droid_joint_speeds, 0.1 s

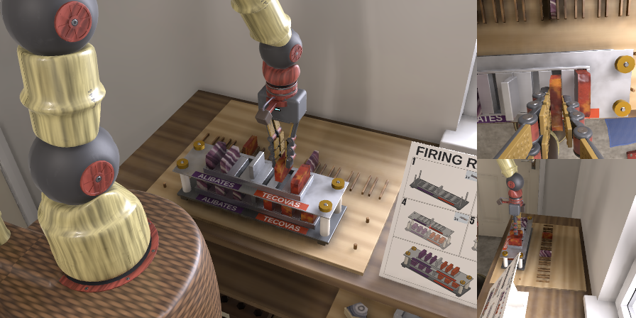R joints 18 9 40 103 0 28 -16, 470 -145 187, 0 0 -100, -4 -100 0, 13. Torso joints 325. Base. Camera -388 -516 956, 67 38 -63, 44 -90 -8

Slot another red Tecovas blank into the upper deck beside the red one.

[0.01, 0.06, 0.05, -0.02, 0.00, -0.09, -0.01, 1.00, 0.000, 0.000, 0.000, 0.00]
